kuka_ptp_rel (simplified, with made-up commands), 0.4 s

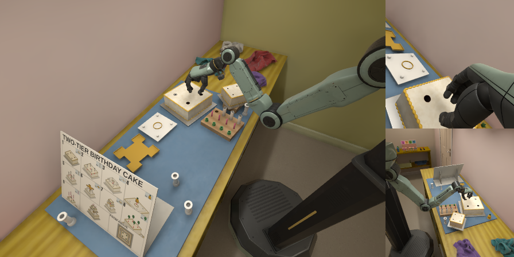R joints -27 25 106 20 -89 -21, 595 358 169, 10 12 -99, 57 81 15, 29, tips 19 32 149, 31 81 150, 8 80 149, -14 48 79. Torso joints 618. Base. Camera -168 654 790, 62 -23 -75, -35 -94 -1

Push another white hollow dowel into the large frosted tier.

PTP_REL {A1 4.26, A2 -8.25, A3 12.74, A4 2.86, A5 -8.40, A6 -2.91}
GRIP(29.1)
